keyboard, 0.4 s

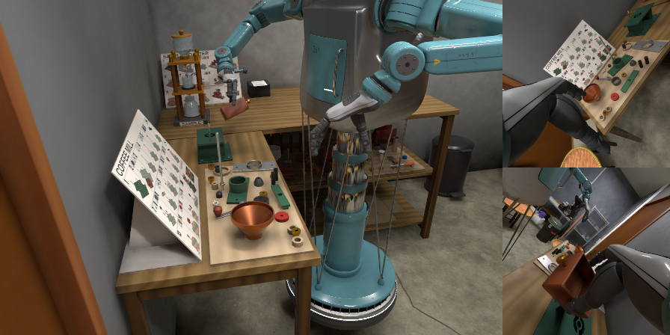R -91 400 1312, 1 92 -40, 15 -39 -91, 56, tips 16 -1 125, 15 94 126, 6 44 63. L 187 347 750, 0 100 0, 99 0 -11, 96, tips 15 12 123, 21 -106 124, 4 -106 125. Base. Camera 588, -2 46 89, 100 5 0

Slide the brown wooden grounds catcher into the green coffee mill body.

R> d8 f92 w3 l1 x15
